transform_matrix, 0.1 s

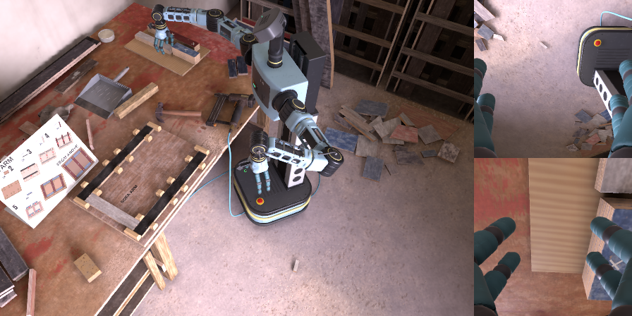R 420 -658 923, 0 0 -100, -79 -61 0, 65, tips 19 -40 131, 19 41 131, -19 41 131, -19 -41 131. L 310 420 1043, 0 0 -100, 0 -100 0, 112, tips 19 66 131, 19 -66 131, -19 -66 131, -19 66 131. Base. Camera 693 1214 2382, -21 -55 -81, -93 36 -1
right matrix: 0.614 -0.789 0.001 0.420 -0.789 -0.614 0.001 -0.658 -0.001 -0.001 -1.000 0.923; gripper: 0.065; thumb: 0.019 -0.040 0.131; index: 0.019 0.041 0.131; middle: -0.019 0.041 0.131; ring: -0.019 -0.041 0.131
left matrix: 1.000 0.000 -0.003 0.310 0.000 -1.000 0.001 0.420 -0.003 -0.001 -1.000 1.043; gripper: 0.112; thumb: 0.019 0.066 0.131; index: 0.019 -0.066 0.131; middle: -0.019 -0.066 0.131; ring: -0.019 0.066 0.131
base: 0.000 0.000 0.000

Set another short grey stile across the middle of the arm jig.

right matrix: 0.614 -0.789 0.001 0.419 -0.789 -0.614 0.001 -0.658 0.000 -0.002 -1.000 0.923; index: 0.019 0.040 0.131
left matrix: 1.000 0.000 -0.002 0.309 0.000 -1.000 0.000 0.420 -0.002 0.000 -1.000 1.043
base: 0.000 -0.045 -0.024
